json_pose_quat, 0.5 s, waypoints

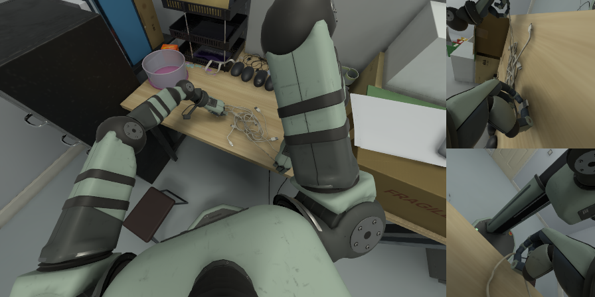R 229 -280 783, -1 1 -100, -68 73 1, 0, tips 14 33 91, 16 43 92, 6 38 53, -8 36 47. L 562 -162 752, 28 -28 -92, 56 82 -8, 6, tips 14 -25 90, 15 -51 92, 5 -37 54, -8 -36 48. Camera 116 -23 1283, 45 -16 -88, -33 -94 0
{"right": {"position": [0.229, -0.280, 0.783], "rotation": [0.003, 0.367, -0.930, -0.006], "gripper": 0.000, "thumb": [0.014, 0.033, 0.091], "index": [0.016, 0.043, 0.092], "middle": [0.006, 0.038, 0.053], "ring": [-0.008, 0.036, 0.047]}, "left": {"position": [0.562, -0.162, 0.752], "rotation": [0.176, 0.281, 0.939, -0.096], "gripper": 0.006, "thumb": [0.014, -0.025, 0.090], "index": [0.015, -0.051, 0.092], "middle": [0.005, -0.037, 0.054], "ring": [-0.008, -0.036, 0.048]}}

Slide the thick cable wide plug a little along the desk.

{"right": {"position": [0.231, -0.297, 0.785], "rotation": [0.003, 0.377, -0.926, -0.004], "thumb": [0.017, 0.051, 0.080], "index": [0.020, 0.028, 0.080], "middle": [0.006, 0.037, 0.054], "ring": [-0.008, 0.035, 0.047]}, "left": {"position": [0.573, -0.146, 0.753], "gripper": 0.000, "thumb": [0.014, -0.028, 0.089], "index": [0.016, -0.045, 0.089]}}
